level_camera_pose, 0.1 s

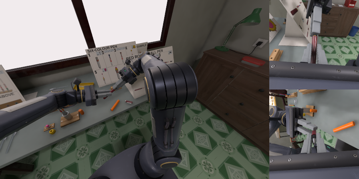R -105 354 368, -75 56 -35, 40 80 44, 11. L -147 378 347, 88 27 40, 42 0 -91, 12. Base. Camera 527, 0 71 70, 100 0 0
R474588342425556465540580544011 L463594337588527540542500409012 B500500500

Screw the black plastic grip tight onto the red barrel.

R474588342425557465542581540026 L463594337588526541542500409000
